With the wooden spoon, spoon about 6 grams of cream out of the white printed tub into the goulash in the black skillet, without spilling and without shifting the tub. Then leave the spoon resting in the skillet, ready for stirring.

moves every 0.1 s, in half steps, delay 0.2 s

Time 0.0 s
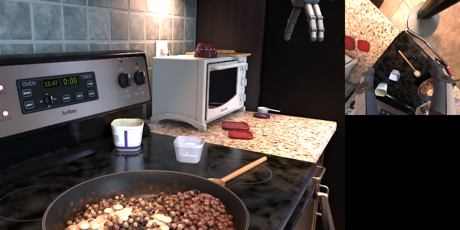C513 R583500469500600500523500403106t500437622i510562623m490562623e624432430

R501500497
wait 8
R498500497500502500500t500501500i500499500m500499500
R496504498497508499500t500509500i500491500m500491500
R495510496493516497500t500512500i500488500m500488500
R492518496492524496500t500511499i500489499m500489499
R489522498489530495500t500508499i500490499m500490499
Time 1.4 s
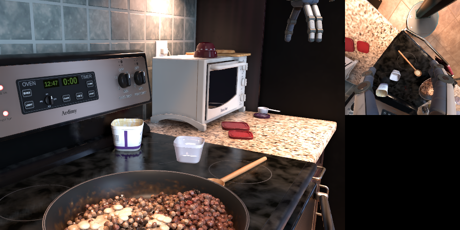C513 R583501468501600497516497401096t500444623i510554624m490554624e623432431

R489524498488534496500t500507500i500489497m500489497
R491524497488536496500t500506500i500495500m500495500
R491524497488536496500t500506499i500496498m500496498
R489524495488534496500t500503499i500497500m500497500
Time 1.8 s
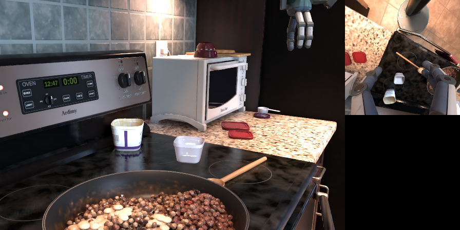C513 R580507468503599486487487402074t500454622i510542622m490542622e618434436

R489524495489534495500t500505501i500490498m500490498
R491524497488534493500t500502498i500499499m500499499
R491524497488534496500t500506501i500495499m500495499
R491526497488534496500t500500498i500504500m500504500
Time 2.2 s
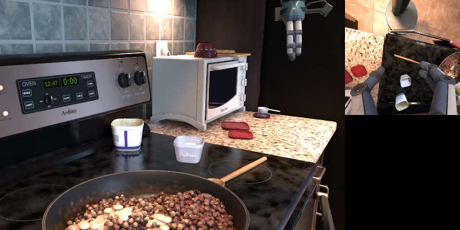C513 R578512468502597478465480409063t500459622i510536621m490536621e613436440

R492526496488534496500t500499498
R492524496488536496500i500504500m500504500
R492524496487536495500
R491524497487534495500
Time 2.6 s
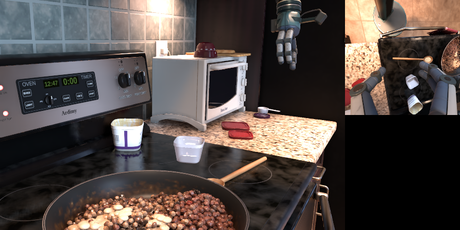C513 R576518467498595468441473424066t500459620i510539621m490539621e610439445

R491524497488534496500
R491524497489534495500
R492524496489534495500
R491524494488534496500
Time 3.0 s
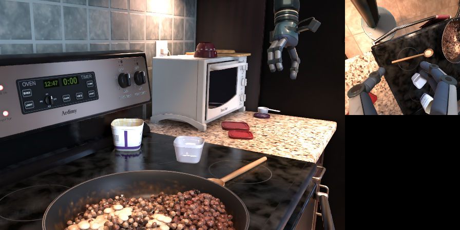C513 R574524467492591460422470445067t500459619i510540621m490540621e608442449

R489524495488536496500
R492526496488536496500
R492526496488534496500
R492524496488534496500
